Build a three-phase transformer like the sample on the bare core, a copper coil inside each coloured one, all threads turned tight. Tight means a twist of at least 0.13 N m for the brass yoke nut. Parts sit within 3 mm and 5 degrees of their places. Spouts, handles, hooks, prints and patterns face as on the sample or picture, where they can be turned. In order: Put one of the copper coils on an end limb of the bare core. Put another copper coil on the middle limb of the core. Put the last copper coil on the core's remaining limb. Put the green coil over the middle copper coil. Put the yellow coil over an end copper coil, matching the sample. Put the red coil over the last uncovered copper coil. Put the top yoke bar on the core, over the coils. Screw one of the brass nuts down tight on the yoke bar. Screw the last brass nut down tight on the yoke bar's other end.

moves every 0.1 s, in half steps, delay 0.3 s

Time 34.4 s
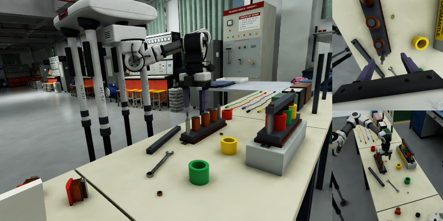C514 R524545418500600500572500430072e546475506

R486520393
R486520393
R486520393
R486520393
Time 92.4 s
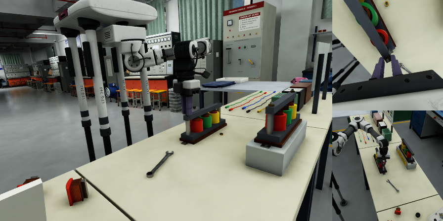C514 R517551424500600500565500424020e548485509

R500500500500388500500
R500498500500388500500
R500500500500386500500
R500500500500386500500
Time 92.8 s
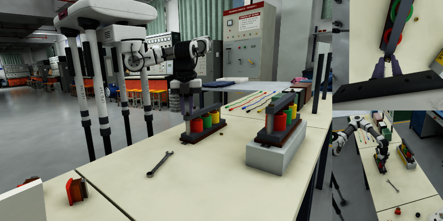C514 R517551424500600500600500494020e548483509

R500500500500386500500
R500500500500388500500
R500500500500388500500e497486500
R500500500500388500500
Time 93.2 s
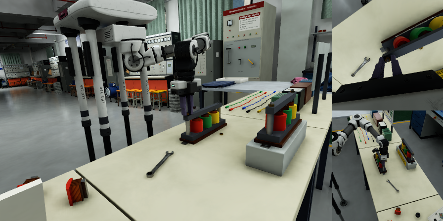C514 R517551424500600500579500561020e548480509

R500500500500386500500
R500500500500394500500
R499500499500432500500
R500498500500472500500
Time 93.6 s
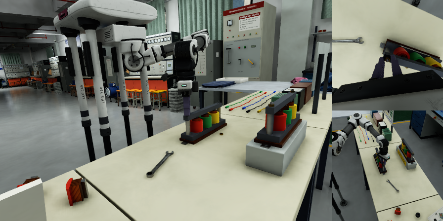C514 R517551424500600500501500600020e546475508

R500500500
R500500500500500500481
hold
hold
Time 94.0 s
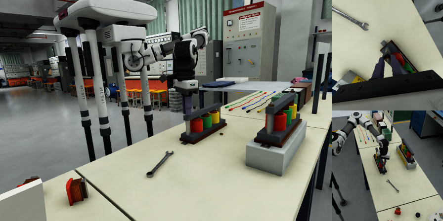C514 R517551424500600500471500596020e546473508

hold
R500500500500508500500
R500500500500546500500
R500500500500586500500
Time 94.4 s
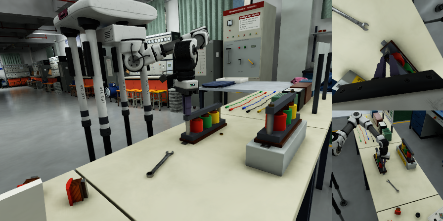C514 R517551424500600500471500596012e546473508

R500500500500608500500
R500500500500612500500e507530504
R500500500500612500500
R500500500500612500500
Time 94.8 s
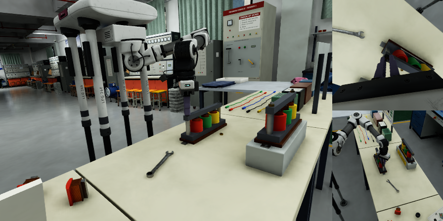C514 R517551424500600500521500598012e547476508

R500500500500614500500
R500500500500614500500
R500500500500614500500
R500500500500614500500
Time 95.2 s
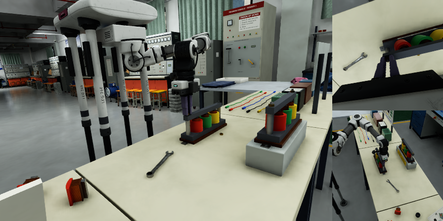C514 R517551424500600500585500553012e548481509

R500500500500612500500
R499500499500612500500
R499500499500614500500
R499500499499614501500
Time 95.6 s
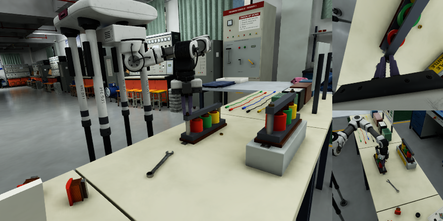C514 R517551424500600500599500485012e548483509

R499500499499614501500e503524503
R499500499500614500500
R499500499500612500500
R499500499500612500500
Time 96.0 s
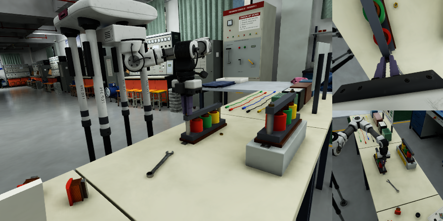C514 R517551424500600500549500413012e549487509

R497500500500614500500
R497500500500614500500
R497500500500614500500
R497500500500614500500
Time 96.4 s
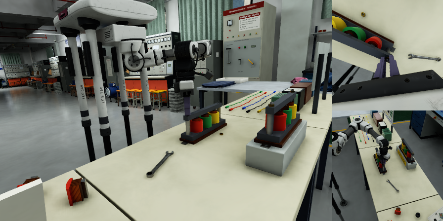C514 R517551424500600500471500404012e549489509

R497500500501612501500e501514499
R497500500501612501500
R499500501500614500500
R499500501500606500500
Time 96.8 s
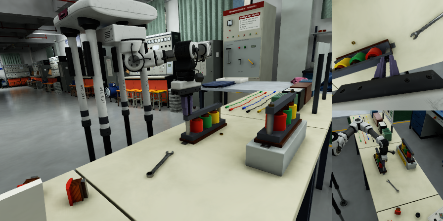C514 R517551424500600500416500446012e549490509

R499500501500568500500
R499500501500528500500
hold
hold
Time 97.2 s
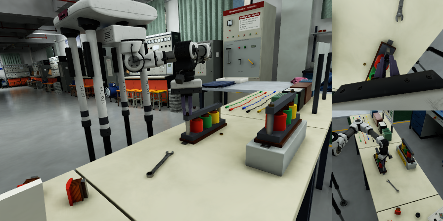C514 R517551424500600500402500518012e549492509

R499500501500498500510
R499500501500498500508
hold
hold
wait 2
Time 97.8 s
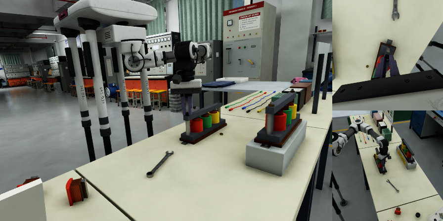C514 R517551424500600500403500523012e549493509

R501500499500492500500
R501500499500456500500
R500500500500414500500
R500500500500392500500
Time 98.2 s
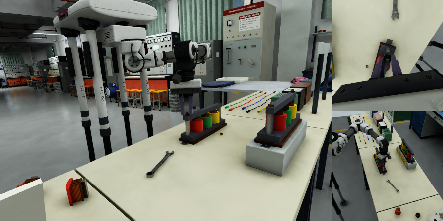C514 R517551424500600500403500523020e549493509

R500500500500388500500e500496500
R500500500501388501500
R500500500500386500500
R500500500500386500500
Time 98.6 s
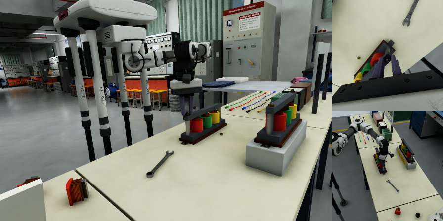C514 R517551424500600500404500474020e549491509

R501500501500386500500
R501500501500388500500
R500500500500388500500
R499500499500386500500e500494500
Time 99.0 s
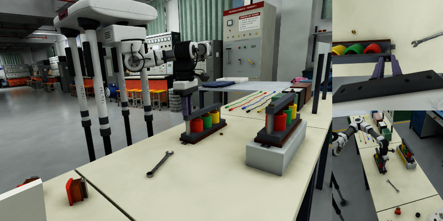C514 R517551424500600500452500412020e549490509

R500500500500386500500
R500500500500386500500
R500500500500388500500
R499500501500388500500
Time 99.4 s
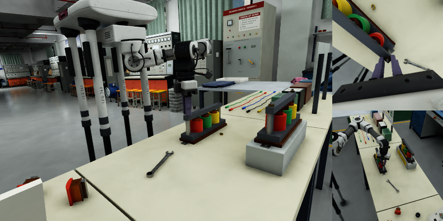C514 R517551424500600500540500408020e549487509

R500500500500386500500
R500500500500386500500
R500500500500388500500
R500500500500388500500e499490501
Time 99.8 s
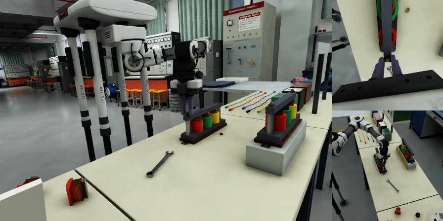C514 R517551424500600500590500456020e548485509

R500500500500386500500
R500500500500386500500
R500500500500388500500
R500498500500388500500
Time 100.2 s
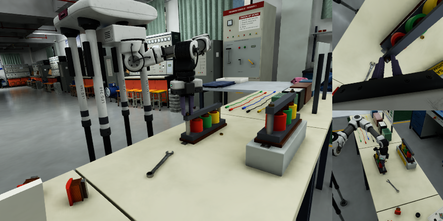C514 R517551424500600500590500543020e548481509

R500500500500386500500
R500500500500386500500
R500500500500394500500e496486496
R499500499500432500500
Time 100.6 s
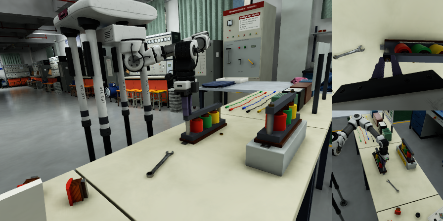C514 R517551424500600500531500595020e547477508

hold
R500500500500496500500
R500500500500500500481
hold
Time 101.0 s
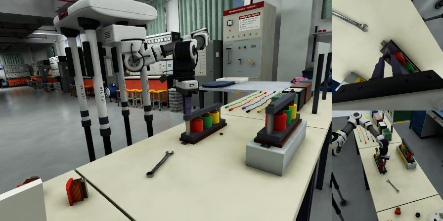C514 R517551424500600499473500596020e546475508

hold
hold
hold
hold
R500498500500508500500
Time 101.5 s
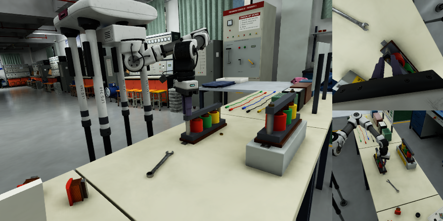C514 R517552424500600500471500596012e546475508

R500500500500544500500
R500500500500586500500
R500500500500608500500
R500500500500612500500
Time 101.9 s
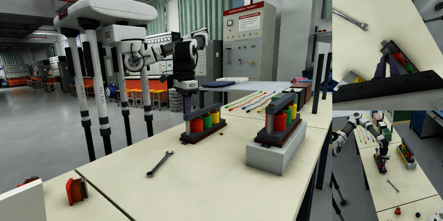C514 R517552424500600500483500599012e546475508

R500500500500612500500
R500500500500612500500
R500500500500614500500e504524501
R500500500500614500500
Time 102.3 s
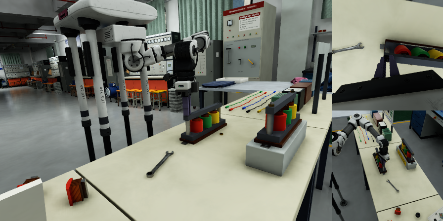C514 R517552424500600500557500582012e547479509

R500500500500614500500
R500500500500612500500
R500500500500612500500
R499500499500614500500
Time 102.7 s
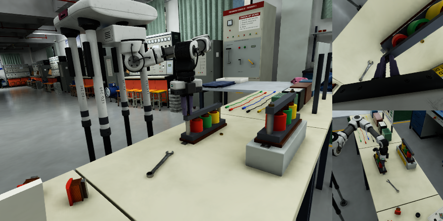C514 R517552424500600500597500525012e548482509

R499500499500614500500
R499500499500614500500
R499500499499612501500
R499500499499612501500
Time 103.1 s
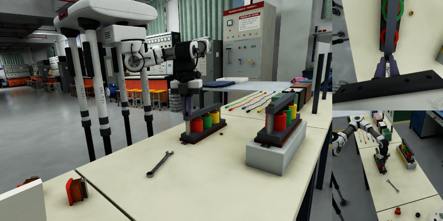C514 R517552424500600500579500439012e548485509

R499500499500614500500
R499500499500614500500e503520500
R497500500499614501500
R497500500499614501500
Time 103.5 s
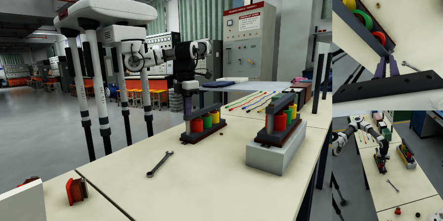C514 R517552424500600500511500401012e549488509

R497500500500612500500
R497500500500612500500
R497500500500614500500
R497500500500614500500
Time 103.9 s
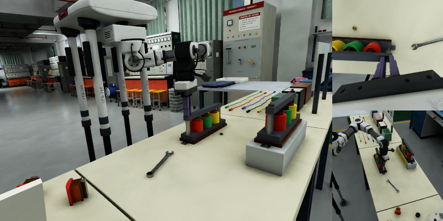C514 R517552424500600500436500423012e549491509

R499500501500614500500
R499500501500606500500
R499500501500568500500
R499500501500528500500
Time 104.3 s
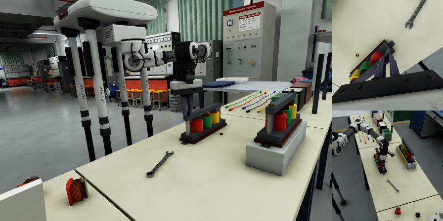C514 R517552424500600500400500493012e549492509

hold
hold
R499500501500498500510
R499500501500498500508
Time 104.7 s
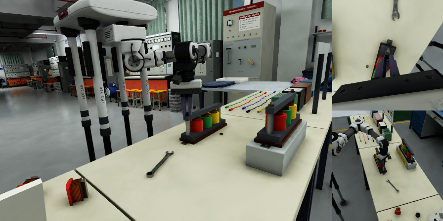C514 R517552424500600500403500524012e549492509

hold
hold
R500500500500492500500e500508497
R501500499500456500500
R500500500500416500500
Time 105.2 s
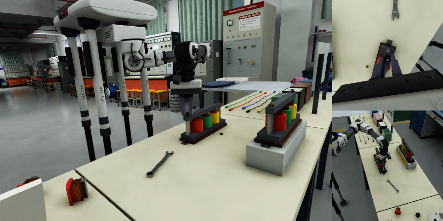C514 R517552424500600500403500523020e549492509

R500500500500394500500
R500500500500390500500
R500500500500390500500
R500500500500390500500
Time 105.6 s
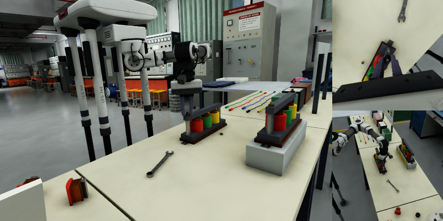C514 R517552424500600500400500494020e549493509

R500500500500390500500
R501500501500390500500
R501500501500390500500
R500500500499390501500
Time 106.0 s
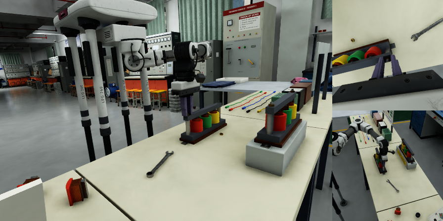C514 R517552424500600500441500419020e549490509

R500500500499390501500
R500500500500390500500
R500500500500388500500
R500500500500388500500e499494499
